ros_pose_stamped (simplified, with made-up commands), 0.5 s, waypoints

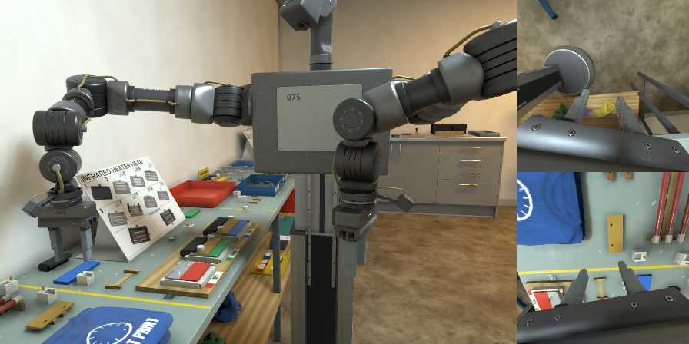R 433 -524 136, 0 0 -100, 18 -98 0, 55. L 390 94 147, 0 0 -100, 94 -34 0, 48. Base. Camera 1077 69 461, -95 -23 -18, -23 97 -2
right_pose: {position: {x: 0.4333, y: -0.5237, z: 0.1364}, orientation: {x: -0.996, y: -0.088, z: 0.001, w: 0.001}}
right_gripper: {position: 0.0549}
left_pose: {position: {x: 0.3900, y: 0.0940, z: 0.1468}, orientation: {x: 0.817, y: 0.576, z: -0.001, w: 0.000}}
left_gripper: {position: 0.0484}
base: {forward: 0.0000, left: 0.0000, turn_left: 0.000}

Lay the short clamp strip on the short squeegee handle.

right_pose: {position: {x: 0.4758, y: -0.5607, z: 0.0719}, orientation: {x: -1.000, y: -0.020, z: -0.002, w: 0.001}}
left_pose: {position: {x: 0.3914, y: 0.0937, z: 0.1462}, orientation: {x: 0.817, y: 0.576, z: -0.002, w: -0.001}}
base: {forward: 0.0001, left: 0.0000, turn_left: 0.000}
